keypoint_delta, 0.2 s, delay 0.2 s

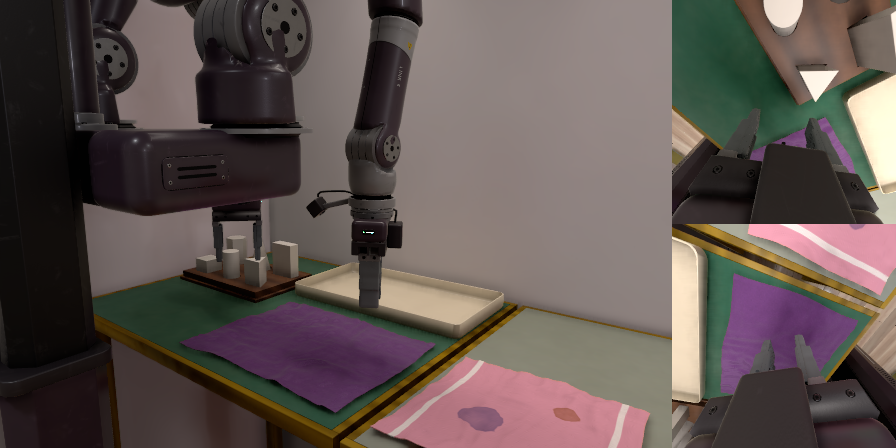R 52 253 739, -1 100 -1, -16 -1 -99, 32. L -201 256 1009, 0 100 0, 99 0 15, 66. Base. Camera 361, 0 19 98, 100 0 0

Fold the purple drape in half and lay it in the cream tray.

R504519483511501496490500502 L512510451492501524507500476 B500500500
